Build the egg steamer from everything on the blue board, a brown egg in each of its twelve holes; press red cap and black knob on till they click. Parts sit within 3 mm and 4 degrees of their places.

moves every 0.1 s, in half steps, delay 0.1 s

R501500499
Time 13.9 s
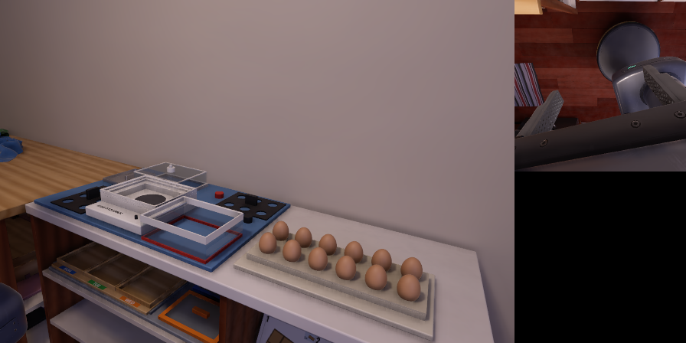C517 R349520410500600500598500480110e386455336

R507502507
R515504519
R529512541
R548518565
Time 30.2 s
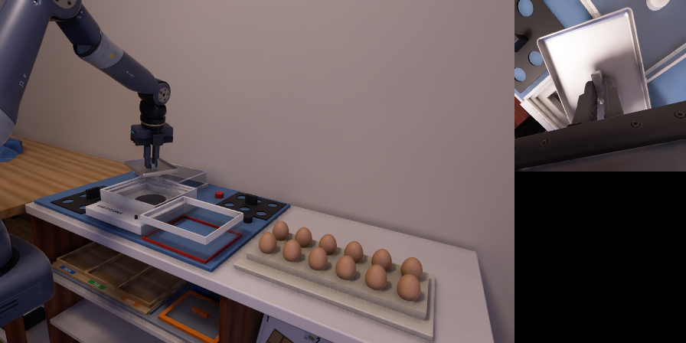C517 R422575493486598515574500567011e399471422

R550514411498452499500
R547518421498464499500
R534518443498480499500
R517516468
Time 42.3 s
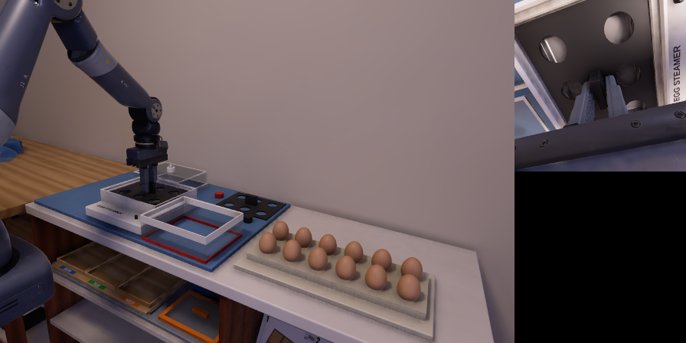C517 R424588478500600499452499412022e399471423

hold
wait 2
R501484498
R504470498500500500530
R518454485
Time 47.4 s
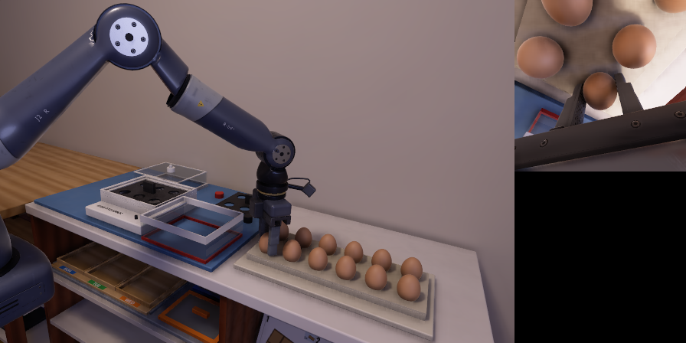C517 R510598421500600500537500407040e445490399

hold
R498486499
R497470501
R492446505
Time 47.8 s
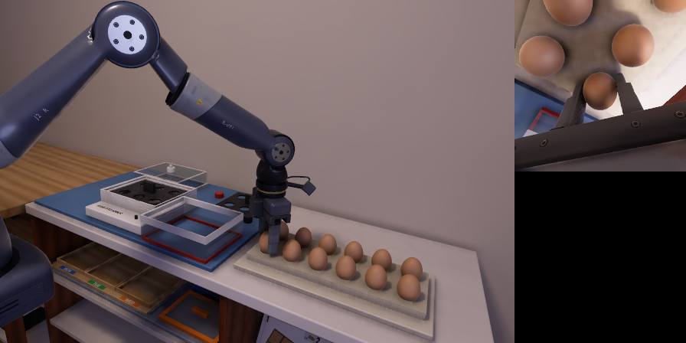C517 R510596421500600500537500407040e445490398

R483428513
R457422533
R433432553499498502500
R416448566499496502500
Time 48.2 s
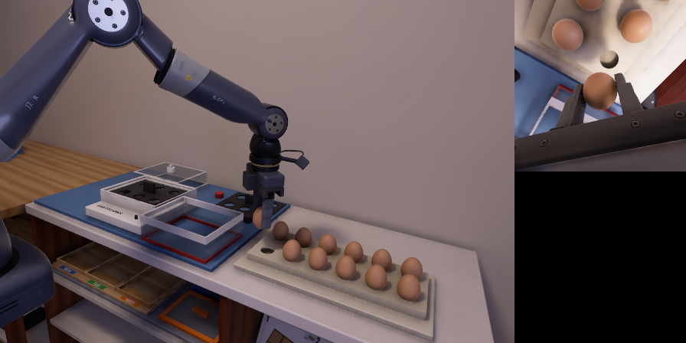C517 R503581427501600500537500407040e437482398

R409466571502494501500
R407480575502492501500
R406486576500492500500
R405488578500494500500
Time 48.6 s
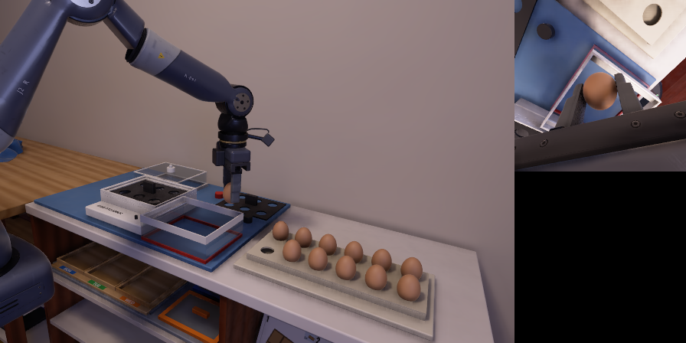C517 R484575442500600500541500409040e424473403

R406488576502494501500
R404488575502492501500
R404490575500492500500
R404490575500492500500
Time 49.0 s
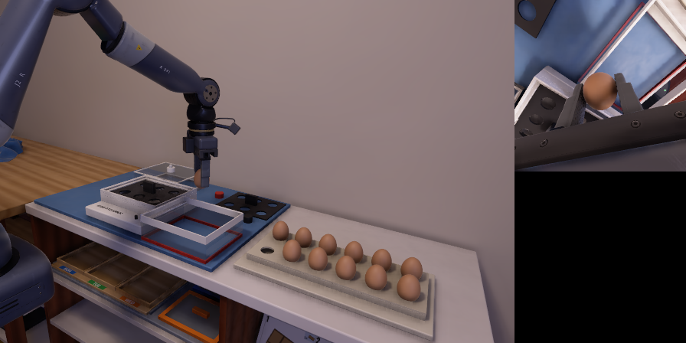C517 R463573459501600500546500411040e413469409

R406490576501494503500
R405492578501494503500
R407500575502494501500
R416510566502494501500
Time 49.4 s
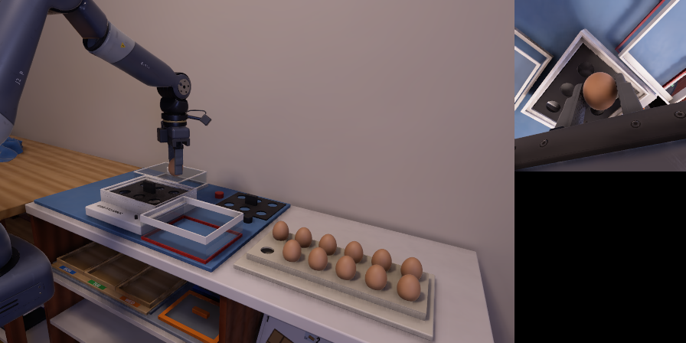C517 R440571478500600500551500414040e402469417

R431518554
R455524536
R479524516
R493514503
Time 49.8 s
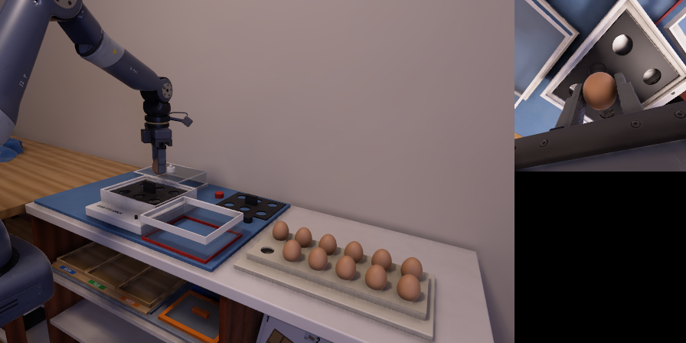C517 R429576486500600500552500415040e399471422

hold
hold
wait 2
R502498497
hold
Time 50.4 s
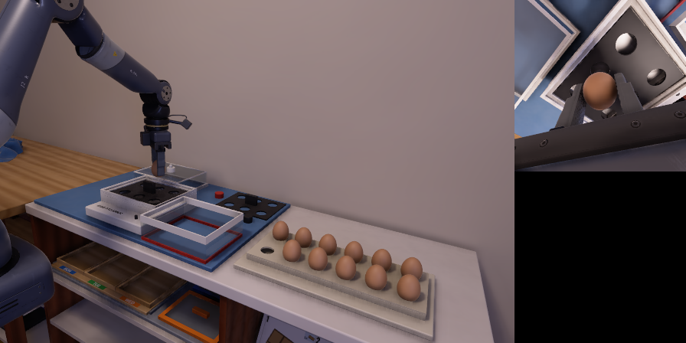C517 R429577486500600500552500415040e399471423

hold
hold
R500508500
R500520500
R500532500
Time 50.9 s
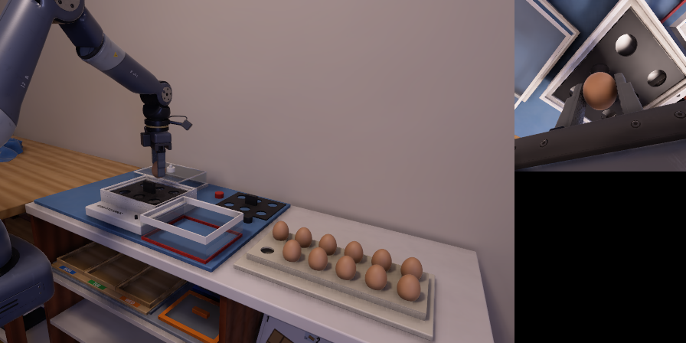C517 R429579486500600500552500415040e400472424

R500538500501500498500
R499536497
R499528497
R501520498
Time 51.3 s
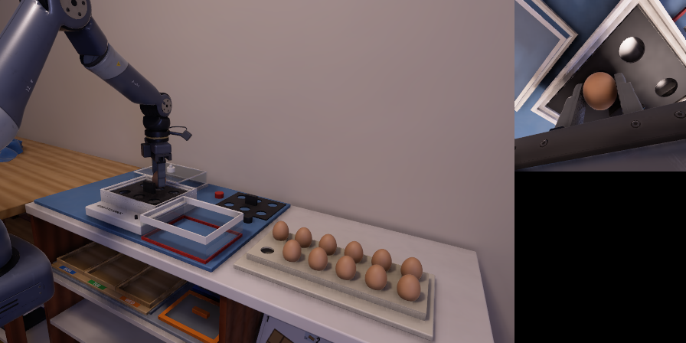C517 R429586486500600500552500414040e401475427

R501514498
R499506497
R499504497500500500510
R499504497498500499509
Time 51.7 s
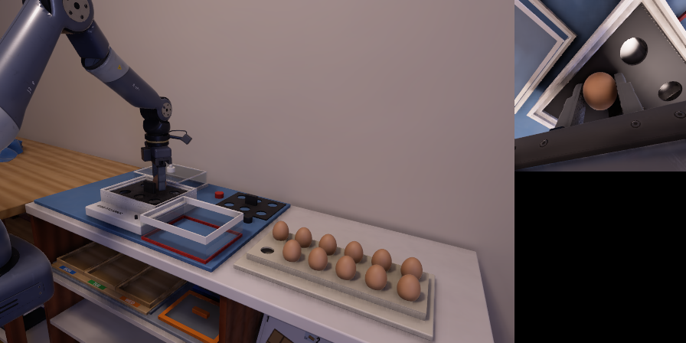C517 R429588486500600500552500414045e402476428

hold
hold
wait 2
R501486498
R501470498
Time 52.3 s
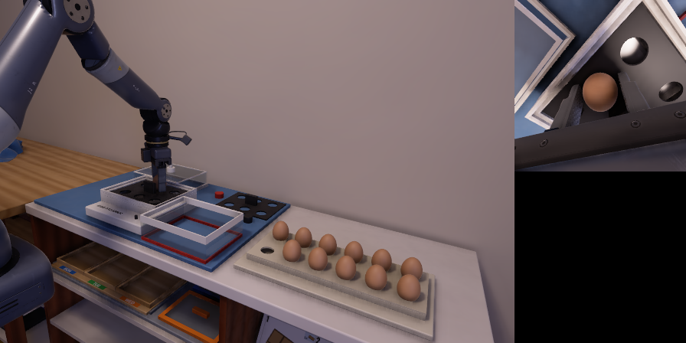C517 R429589486501600500552499414049e402476428

R501446498
R509428493500500500507
R540428475
R574442458
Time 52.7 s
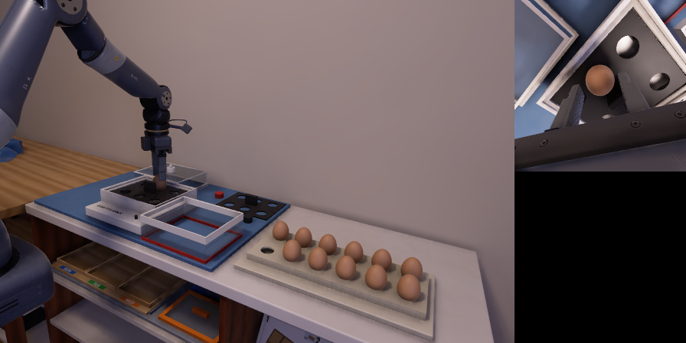C517 R431576486501600500552500415049e400471422

R597466443501504503500
R603488440499506502500
R606502440500506500500
R607508438500506500500
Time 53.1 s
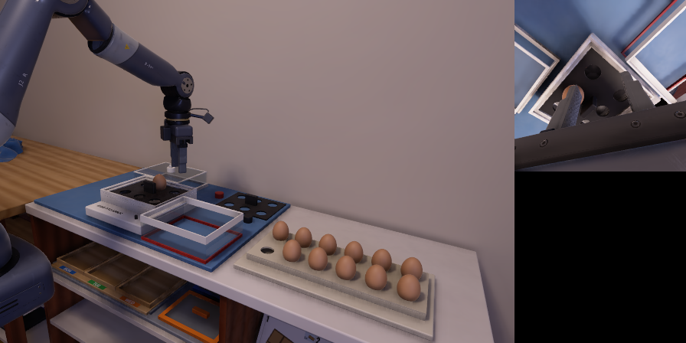C517 R449570476500600500550500413056e406470416

R607508438500508500500
R604508439500508500500
R604508439498506499500
R607510438499506497500
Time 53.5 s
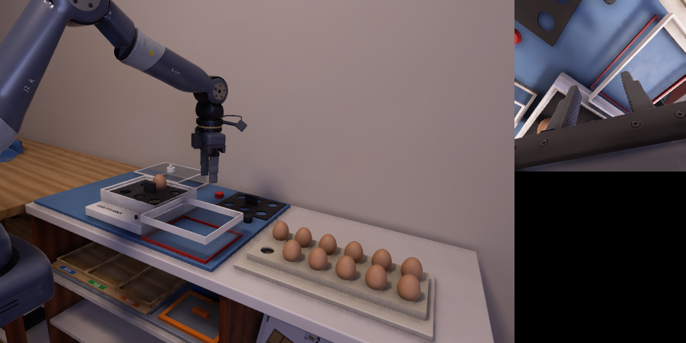C517 R472572463499600501545501411056e418474413

R605510441501508498500
R606510440500508500500
R607514438500508500500
R603518440500506500500
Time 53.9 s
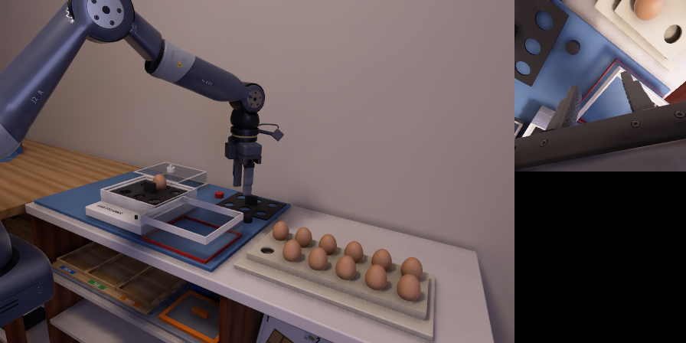C517 R495574450499600501541501409056e431481409

R589526448499504497500
R575534456499504497500
R544532473
R520526486
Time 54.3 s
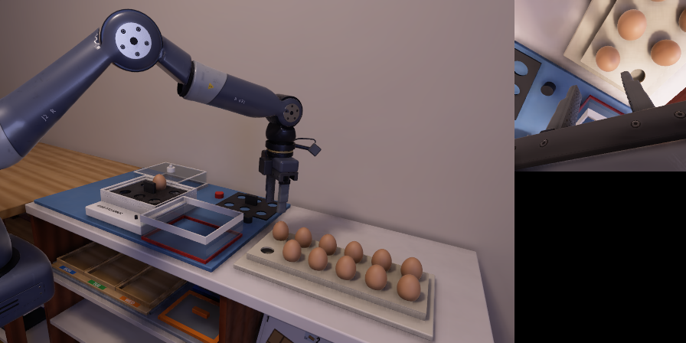C517 R516580439499600500537501407056e444493406

R505514496
hold
hold
hold
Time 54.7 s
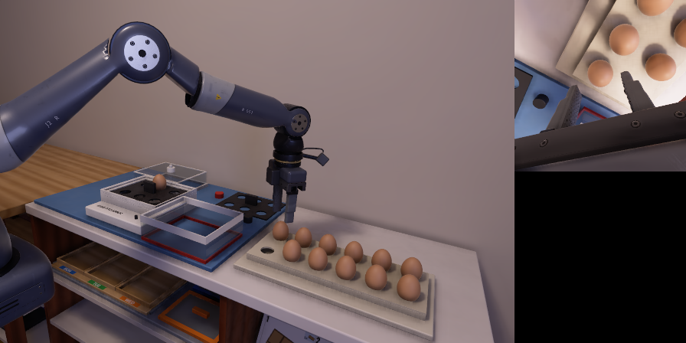C517 R518584437500600500537500407056e447496405

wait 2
R497498501
hold
R497498501
hold
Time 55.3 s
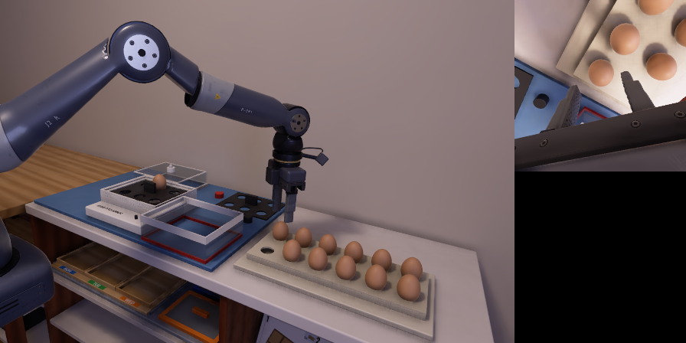C517 R518584438500600500537500407056e446496405

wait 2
R498514496
R498530496
R498548496
R498554499
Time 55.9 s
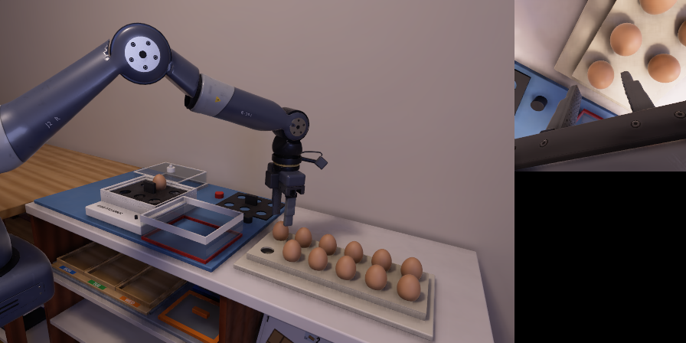C517 R518588437500600500537500407056e448498406

R497546498
R498528499
R498512499
hold
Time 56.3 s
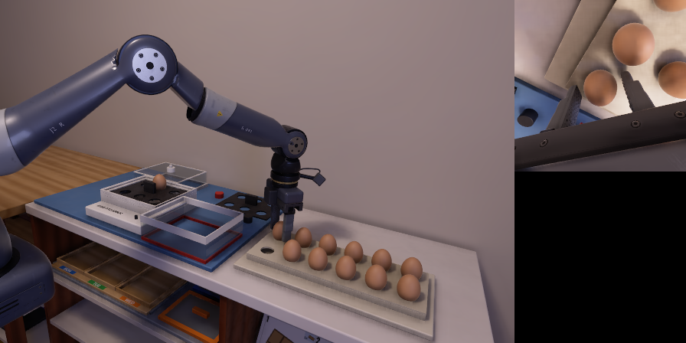C517 R518597437500600500537500407056e449501407

hold
R498498499500500500480
hold
hold
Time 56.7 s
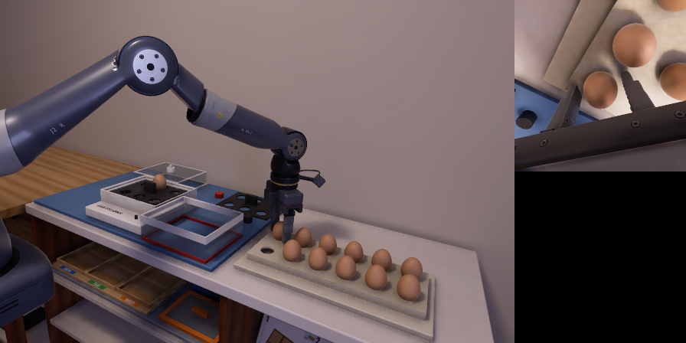C517 R518597437500600500537500407049e449501407

hold
hold
hold
R498498499500500500494
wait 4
R498486499
R497470501
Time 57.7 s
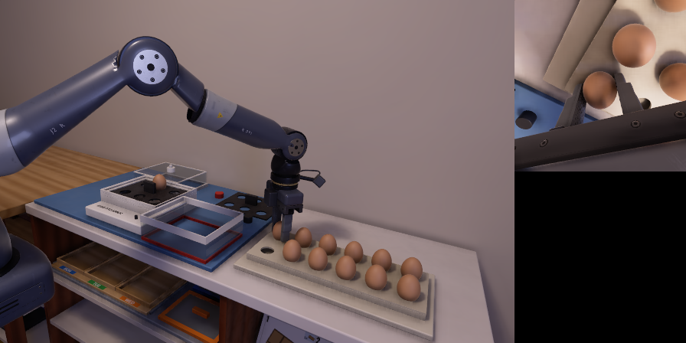C517 R518597437500600500537500407040e449501407

R492444502
R480426507
R449424516
R417430525
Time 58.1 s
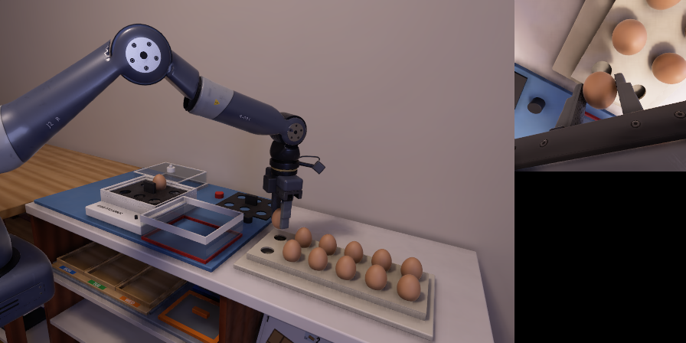C517 R516587438500600500537500407040e446495406

R397448532500496500500
R388466536500494500500
R383480535499494502500
R383484535499494502500
